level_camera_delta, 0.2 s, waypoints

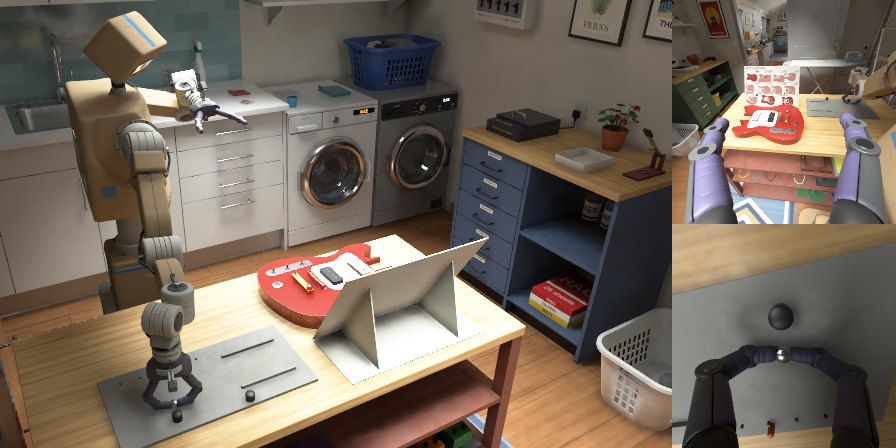R -329 972 997, 0 100 0, -95 0 -30, 11, tips 0 -14 129, 0 13 130. L -332 585 1782, 61 21 -77, -78 0 -62, 126, tips 0 75 146, 0 -74 147. Base. Camera 979, 1 46 89, 100 -3 0

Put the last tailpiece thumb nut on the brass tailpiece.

R499491500500500500489t500507496i500488494 L500500500500500500500 B500500500
